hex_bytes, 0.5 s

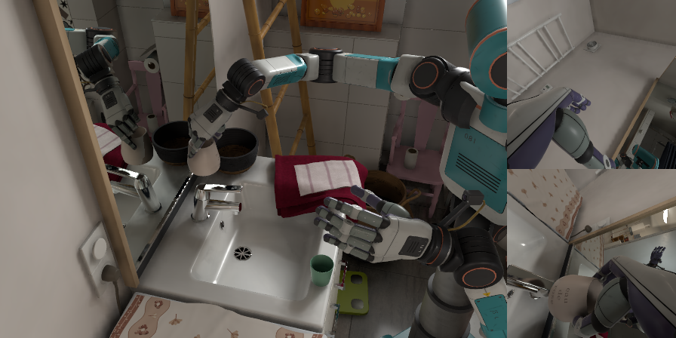R -160 749 1016, -32 90 28, -67 -1 -75, 39, tips 16 5 122, 16 86 123, 7 32 70, -8 28 64, -17 31 56. L 119 500 538, -76 -14 64, 53 43 73, 93, tips 15 10 122, 21 -103 119, 4 -105 123, -13 -106 119, -28 -101 98. Camera 989, -2 63 78, 100 4 0

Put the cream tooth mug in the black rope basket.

5EC2D29F588D7F6912BD88008008008008008008008008008008008008008008008008007FF800800800000800800800800800800800800800800800800800800800
